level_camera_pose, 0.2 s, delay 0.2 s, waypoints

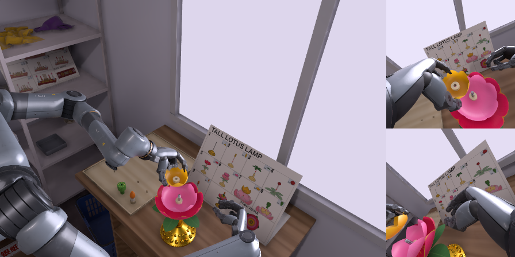R 132 848 686, -69 24 68, 70 0 71, 12, tips 17 32 123, 25 61 124, 6 61 124, -13 40 67. L -29 780 761, 24 96 -17, -65 3 -76, 48, tips 17 -5 123, 28 -96 125, 6 -44 65, -13 -41 58. Base. Camera 1034, 3 60 80, 100 -5 0
R533712421431524568570500571012t500500500i500500500m500500500r500500500 L493695440524596483435503424048t500500500i500500500m500500500r500500500 B500500500

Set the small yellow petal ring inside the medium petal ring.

R533712421431525568570500572012 L496697430523596482432503427034t501494500i500509501
